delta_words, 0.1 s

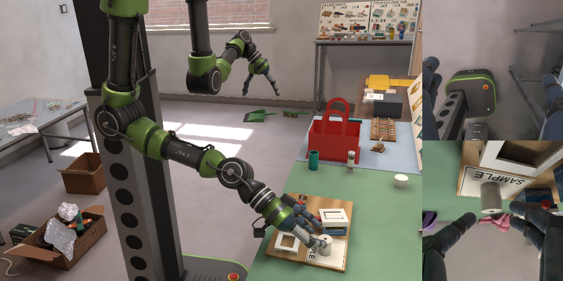R 199 583 690, 77 64 5, -7 0 100, 42, tips 0 -30 145, 12 29 146, -12 29 147. L 177 508 1552, 7 99 9, 91 -3 -42, 126, tips 0 75 145, 12 -74 147, -12 -74 147. Base. Camera 648, -3 42 91, 100 8 0

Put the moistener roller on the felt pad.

R right 9 down 19 near 1 open 1t500499501i500500499m500499500 L right 0 tipaway 0 B500500500
